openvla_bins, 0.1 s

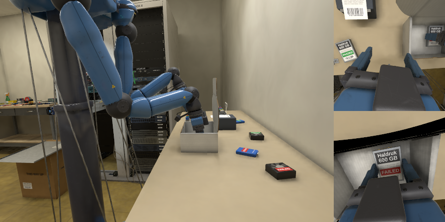R 164 143 835, 26 96 11, -17 16 -97, 69. L 135 -18 1059, 44 90 -1, -37 17 -91, 94. Base. Camera 304, -6 -99 -16

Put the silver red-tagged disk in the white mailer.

128 128 128 128 128 128 221 128 128 128 128 128 128 255 128 128 128
